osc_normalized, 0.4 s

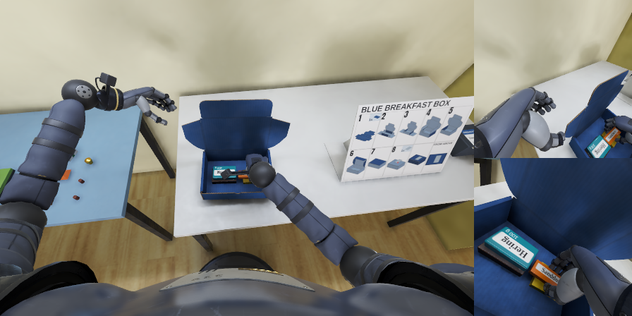R 472 -51 38, -1 0 -100, 100 3 -1, 25, tips 15 27 124, 21 68 125, 4 68 125, -12 67 122, -28 65 109. L 578 223 252, -16 -65 -74, -97 24 0, 50, tips 15 -14 124, 20 -79 125, 4 -80 125, -13 -80 122, -27 -82 109. Base. Head 0 58. Camera 119 0 726, 53 0 -85, 0 -100 0

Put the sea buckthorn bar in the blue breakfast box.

[0.000, 0.000, 0.000, 0.000, 0.000, 0.000, 0.36, -0.002, -0.077, 0.017, 0.001, 0.049, 0.008, -0.001, 0.030, 0.005, 0.000, 0.020, 0.001, -0.001, 0.014, 0.000, 0.000, 0.000, 0.000, 0.000, 0.000, 0.000, -0.05, 0.000, 0.000, 0.000, 0.000, 0.000, 0.000, 0.000, 0.000, 0.000, 0.000, 0.000, 0.000, 0.000, 0.000, 0.000, 0.000, 0.000, 0.000, 0.000, 0.000]
